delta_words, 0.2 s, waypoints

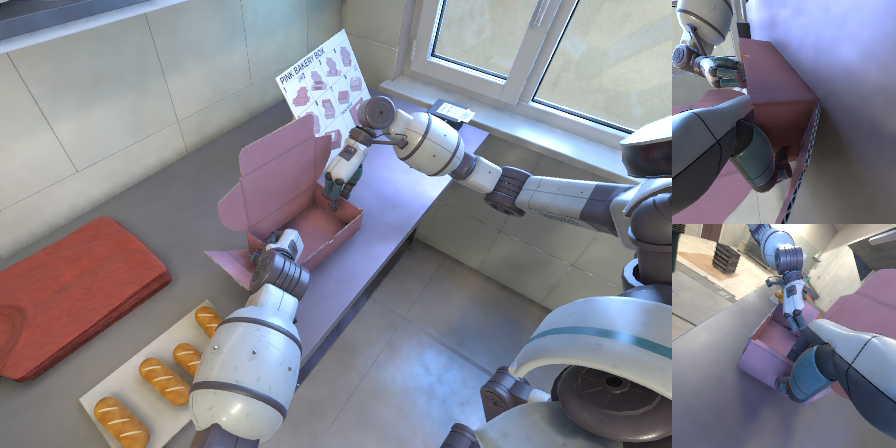R 33 693 717, -15 98 -14, -63 -20 -75, 0, tips 23 45 152, 25 70 152, 9 58 78. L -149 706 566, -68 56 47, -59 -6 -80, 0, tips 23 -44 133, 28 -65 136, 9 -56 78. Camera 738, 3 73 68, 100 -4 0

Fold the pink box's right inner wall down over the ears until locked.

R left 3 down 7 near 1 tipnear 1 tipright 1t501517494i502489496m500498501 L left 4 down 4 tipnear 4 cw 1 tipright 6t500500500i500500500m500500500
